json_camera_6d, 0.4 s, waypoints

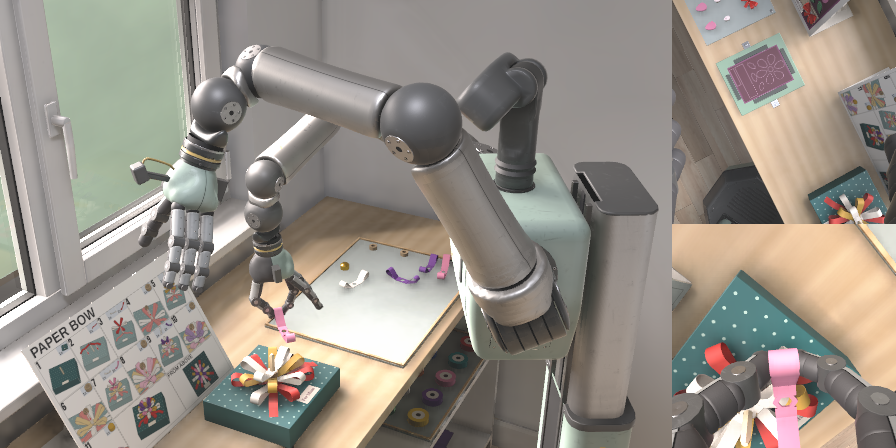R -124 181 1885, 9 87 48, 94 -23 25, 6, tips 0 -14 144, 23 85 142, 0 10 146, -23 85 142. L -246 48 1280, -36 91 20, -52 -38 77, 126, tips 0 76 145, 23 -74 147, 0 -74 147, -23 -74 147. Base. Camera 1167, -1 -89 -45
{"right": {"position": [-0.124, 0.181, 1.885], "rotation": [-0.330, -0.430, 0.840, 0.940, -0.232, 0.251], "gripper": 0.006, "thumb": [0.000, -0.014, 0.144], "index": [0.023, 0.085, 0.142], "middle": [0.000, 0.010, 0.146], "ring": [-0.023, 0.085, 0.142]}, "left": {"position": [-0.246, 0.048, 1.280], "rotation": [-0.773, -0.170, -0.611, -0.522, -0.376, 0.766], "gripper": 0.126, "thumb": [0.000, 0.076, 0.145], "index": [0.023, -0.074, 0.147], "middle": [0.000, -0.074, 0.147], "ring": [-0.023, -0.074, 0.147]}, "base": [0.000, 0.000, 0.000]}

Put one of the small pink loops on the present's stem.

{"right": {"position": [-0.154, 0.208, 1.823], "rotation": [-0.552, -0.389, 0.737, 0.831, -0.324, 0.451], "gripper": 0.000, "thumb": [0.000, -0.010, 0.143], "index": [0.023, 0.085, 0.142], "middle": [0.000, 0.005, 0.144], "ring": [-0.023, 0.084, 0.142]}, "left": {"position": [-0.246, 0.048, 1.280], "rotation": [-0.773, -0.170, -0.611, -0.522, -0.377, 0.766], "gripper": 0.126, "thumb": [0.000, 0.076, 0.145], "index": [0.023, -0.074, 0.147], "middle": [0.000, -0.074, 0.147], "ring": [-0.023, -0.074, 0.147]}, "base": [-0.001, 0.000, 0.000]}
